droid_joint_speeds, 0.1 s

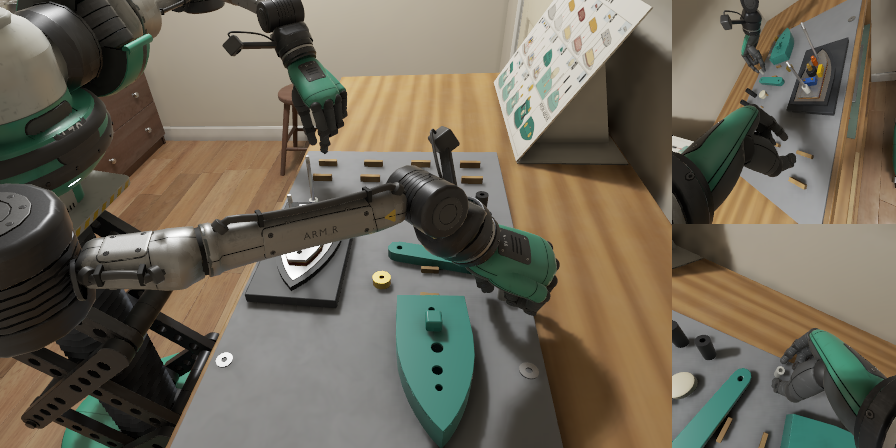R joints 91 23 -91 57 77 -43 45, 720 -73 31, 0 33 -95, 100 1 0, 14, tips 15 26 124, 15 68 125, 7 43 74, -10 40 66, -22 40 59. L joints 122 81 -115 129 92 -50 0, 427 199 90, 0 0 -100, -68 73 0, 13, tips 15 -28 125, 15 -66 126, 7 -44 73, -9 -40 66, -21 -39 59. Torso joints 229. Base. Camera 615 -492 442, -19 78 -60, 98 18 -9

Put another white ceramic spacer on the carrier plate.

[0.00, 0.00, 0.00, 0.00, 0.00, 0.00, 0.00, 0.92, 0.000, 0.010, 0.000, 0.000, -0.010, 0.000, 0.000, 0.000, 0.000, 0.000, 0.000, 0.000, 0.000, 0.000, 0.000, 0.00, 0.00, 0.00, 0.00, 0.00, 0.00, 0.00, 0.87, 0.000, 0.000, 0.000, 0.000, 0.000, 0.000, 0.000, 0.000, 0.000, 0.000, 0.000, 0.000, 0.000, 0.000, 0.000, 0.000, 0.000, 0.000, 0.00]
